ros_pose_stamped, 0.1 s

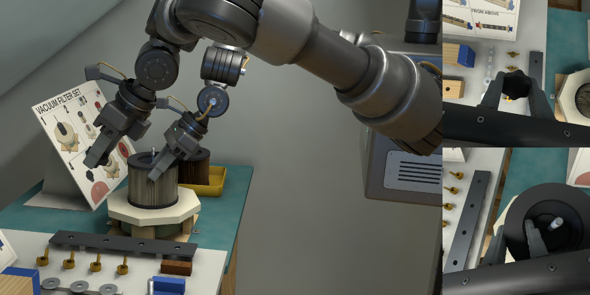R 583 31 161, 58 27 -77, 43 -90 1, 28. L 608 267 266, 55 1 -84, -5 -100 -4, 35. Base. Camera 207 1125 575, 19 -94 -29, -98 -21 4
right_pose: {position: {x: 0.5831, y: 0.0311, z: 0.1608}, orientation: {x: -0.918, y: -0.207, z: -0.330, w: 0.070}}
right_gripper: {position: 0.0280}
left_pose: {position: {x: 0.6078, y: 0.2672, z: 0.2659}, orientation: {x: -0.958, y: 0.028, z: -0.285, w: 0.011}}
left_gripper: {position: 0.0353}
base: {forward: 0.0000, left: 0.0000, turn_left: 0.000}

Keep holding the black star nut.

right_pose: {position: {x: 0.5834, y: 0.0311, z: 0.1584}, orientation: {x: -0.918, y: -0.208, z: -0.330, w: 0.069}}
right_gripper: {position: 0.0000}
left_pose: {position: {x: 0.6080, y: 0.2672, z: 0.2657}, orientation: {x: -0.958, y: 0.028, z: -0.284, w: 0.011}}
left_gripper: {position: 0.0255}
base: {forward: 0.0000, left: 0.0000, turn_left: 0.001}
